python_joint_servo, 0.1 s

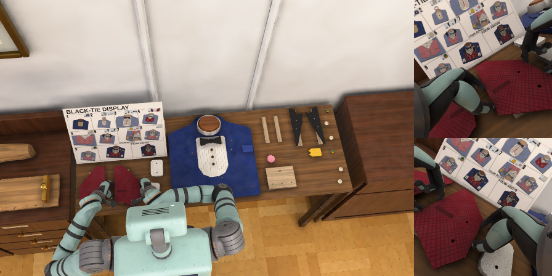R joints 50 15 -71 111 42 -107 133, 370 98 877, 3 32 -95, 100 -2 3, 20, tips 10 16 104, 12 63 105, 5 36 62. L joints -2 41 -12 133 54 -81 66, 370 221 878, 2 -32 -95, -100 -1 -2, 20, tips 11 -16 104, 12 -62 105, 5 -36 63. Torso joints 281. Base. Camera -230 -76 2761, 40 -7 -91, -11 -99 3
right.servo_j([0.878, 0.256, -1.242, 1.934, 0.733, -1.875, 2.317])
right.gripper.move(0.020)
right.move_thumb(0.010, 0.016, 0.104)
right.move_index(0.012, 0.063, 0.105)
right.move_middle(0.005, 0.036, 0.062)
left.servo_j([-0.043, 0.719, -0.201, 2.329, 0.938, -1.409, 1.152])
left.gripper.move(0.020)
left.move_thumb(0.011, -0.016, 0.104)
left.move_index(0.012, -0.062, 0.105)
left.move_middle(0.005, -0.036, 0.063)
torso.move(0.281)
base.move(0.000, 0.000, 0.000)

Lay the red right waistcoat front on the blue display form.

right.servo_j([0.893, 0.261, -1.223, 1.963, 0.775, -1.914, 2.331])
right.move_thumb(0.016, 0.017, 0.104)
right.move_index(0.013, 0.062, 0.105)
left.servo_j([-0.018, 0.726, -0.199, 2.360, 0.967, -1.461, 1.197])
left.gripper.move(0.021)
left.move_thumb(0.015, -0.015, 0.105)
left.move_index(0.013, -0.063, 0.105)
